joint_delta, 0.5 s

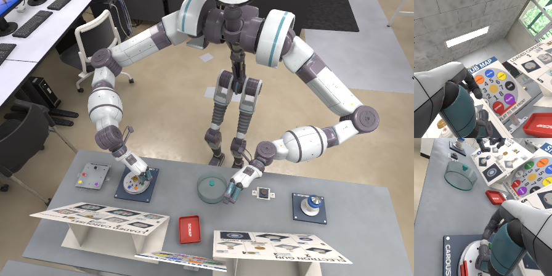R joints 79 51 -72 96 95 -53 -39, 701 -170 56, 2 4 -100, 30 95 4, 3, tips 24 40 133, 27 72 135, 9 56 79. L joints 41 64 -44 125 -28 -40 88, 701 249 174, 76 -13 -64, -63 12 -77, 14, tips 24 -34 133, 26 -83 136, 9 -54 93. Torso joints 513. Camera 1058 344 1104, -53 -26 -81, -42 91 -2

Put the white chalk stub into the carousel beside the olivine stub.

R494499500497498505497497t501512495i502488494m500499501 L500500500500500500500501t500501500i500500500m500500500
